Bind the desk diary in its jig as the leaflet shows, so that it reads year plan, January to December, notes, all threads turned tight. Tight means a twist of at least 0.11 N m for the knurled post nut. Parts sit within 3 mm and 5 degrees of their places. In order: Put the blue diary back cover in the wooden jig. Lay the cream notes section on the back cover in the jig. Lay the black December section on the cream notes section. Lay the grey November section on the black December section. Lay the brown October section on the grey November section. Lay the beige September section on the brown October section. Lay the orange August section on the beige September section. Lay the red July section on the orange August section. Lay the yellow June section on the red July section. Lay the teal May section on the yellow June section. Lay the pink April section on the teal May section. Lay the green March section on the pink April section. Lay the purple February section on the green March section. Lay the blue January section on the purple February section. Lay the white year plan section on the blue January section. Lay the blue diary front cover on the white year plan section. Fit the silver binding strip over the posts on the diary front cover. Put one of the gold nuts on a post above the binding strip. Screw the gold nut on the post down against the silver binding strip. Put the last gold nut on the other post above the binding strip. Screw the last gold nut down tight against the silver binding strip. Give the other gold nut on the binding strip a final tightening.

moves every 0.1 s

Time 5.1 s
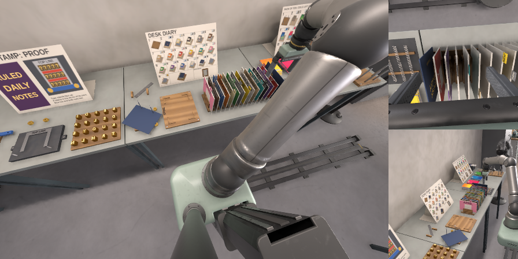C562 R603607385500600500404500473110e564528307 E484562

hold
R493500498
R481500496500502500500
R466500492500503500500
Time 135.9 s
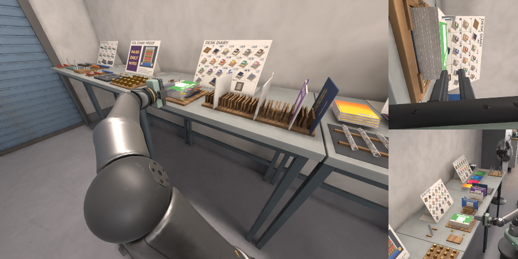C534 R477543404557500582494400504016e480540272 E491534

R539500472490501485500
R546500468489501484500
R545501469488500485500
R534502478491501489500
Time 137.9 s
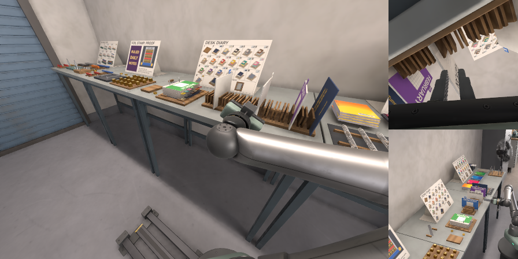C534 R552544352557501582423465554016e597548258 E491534

R547500466489501483500e531537449
R546501468488500483500e529543454
R539500473490500486500e522539462
R529500479493501490500e513530472
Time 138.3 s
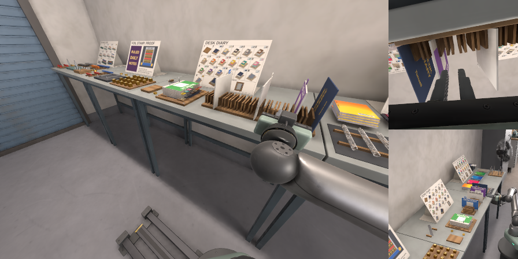C534 R571544338557500582418493557016e609565238 E491534

R516501488496501494500
R507500495
hold
R501500500500500500500
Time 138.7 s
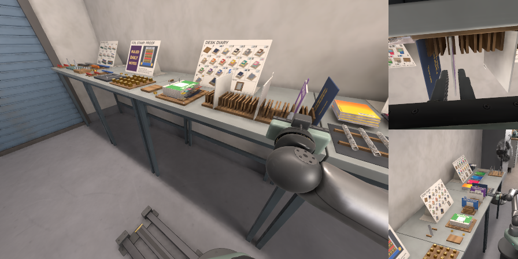C534 R576544335558500582418500558016e611570234 E491534

hold
hold
R506500510
R513500518
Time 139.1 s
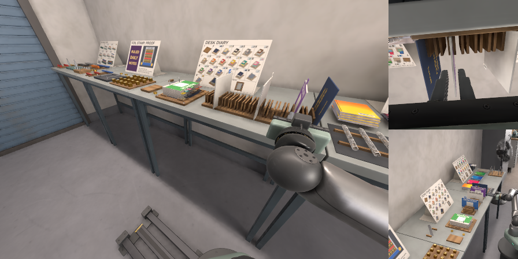C534 R577544336558500582418500558016e611570234 E491534

R513500518e504502508
R509500513e504502508
R505500507
hold
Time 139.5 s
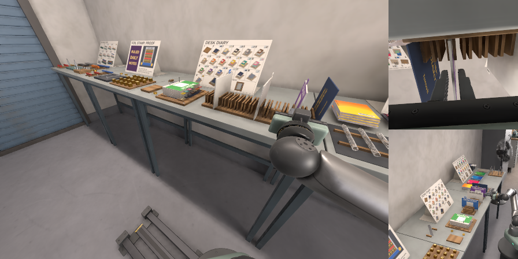C534 R581544342558500582418500558016e612571237 E491534

hold
R500500500500500500484
hold
hold
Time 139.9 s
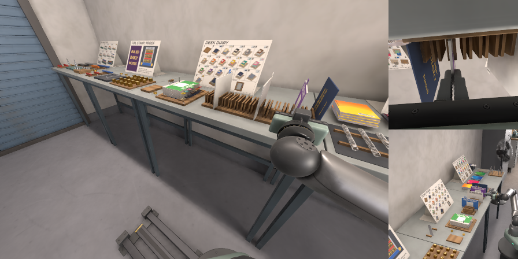C534 R582544342558500582418500558003e612571236 E491534

hold
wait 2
R500486499
R500471500e494489503
R500455500e492484507
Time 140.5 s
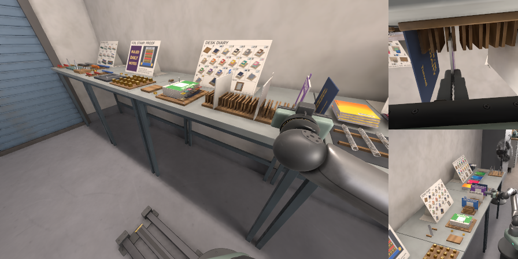C534 R582538342558501582418500558003e611568237 E491534

R499443501501500500500e488478509
R495438503503500503500e483473513
R489440507505500506500e480470519
R476453516507500509500e475466525
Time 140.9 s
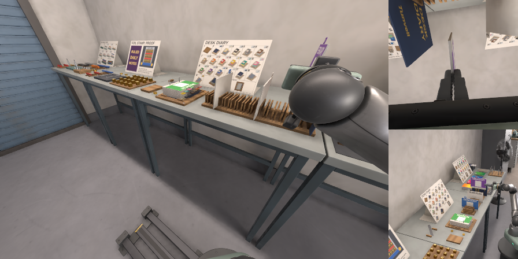C534 R579512344558501582418494558003e604557243 E491534

R462468526509500511500e470463529
R453485532511500512500e467466531
R450498534511500514500e466470531
R450504535511500515500e464473530
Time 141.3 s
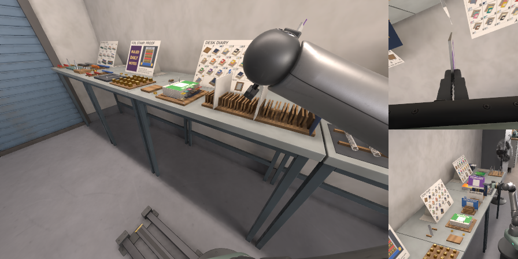C534 R563504355558500582421473556003e590542256 E491534

R449506535511500515500e461475528
R450506534512500516500e457477525
R450506534512499517500e453478521
R450506534513499517500e449480518
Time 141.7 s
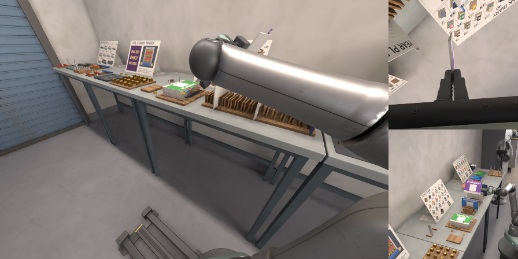C534 R538507372558501581434442548003e570531268 E491534

R451506534512499517500
R455506531511499516500
R459506528510500515500
R463505526510500513500
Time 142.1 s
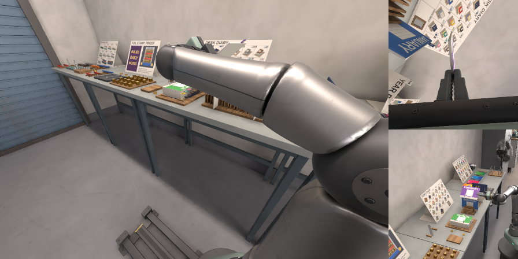C534 R518510386558501581451421536003e541524270 E491534

R465502522509499512500
R468502522508499511500e423508493
R465504525509500512500
R459507531510500514500
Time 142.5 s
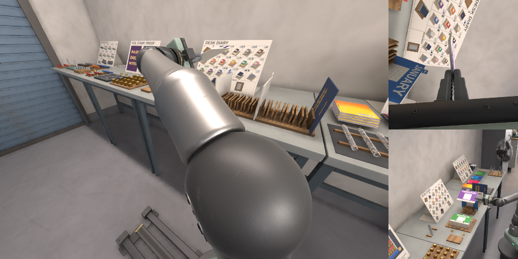C534 R503511396558500581467409524003e506527268 E491534

R451508535510499515500
R451511537510499514500
R453519535510499513500
R458531532509500512500
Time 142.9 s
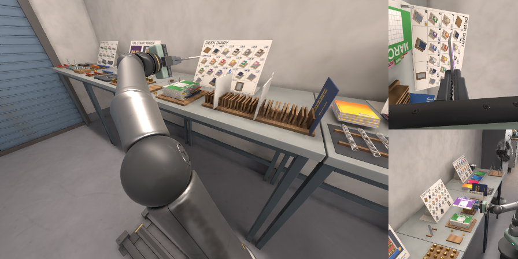C534 R481516411558500582488401509003e484540284 E491534

R468539525507500510500e472528523
R481542515505500507500e479519506
R492536506504499505500e487510496
R498526502e493505494
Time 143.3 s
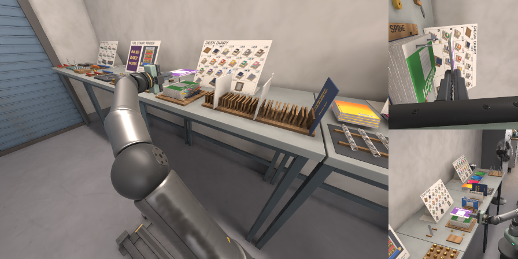C534 R472533419557500582500400500003e474549289 E491534

R500515500e496502496
R501507500
R500503500
hold
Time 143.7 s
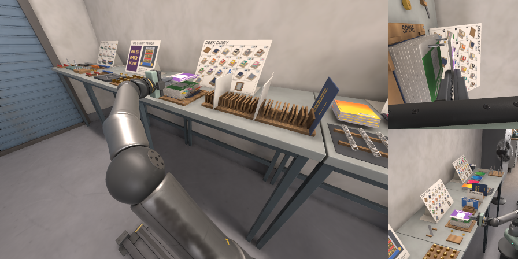C534 R472537419557500582500400500003e473549288 E491534

hold
hold
R501501500
R501503499500501500500
R500505499
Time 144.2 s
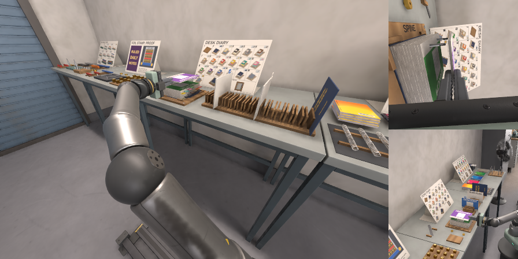C534 R472538419558500582500400500003e473549288 E491534

R500507500
R500507500
R500507500
hold
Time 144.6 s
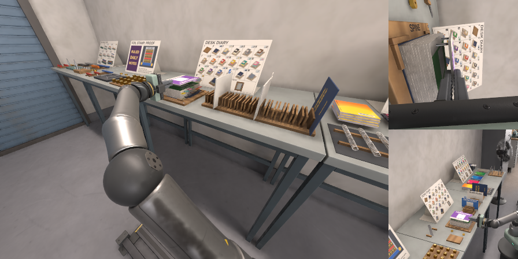C534 R472541419558500582500400500003e472550288 E491534

hold
R500500500
hold
hold
R500502500
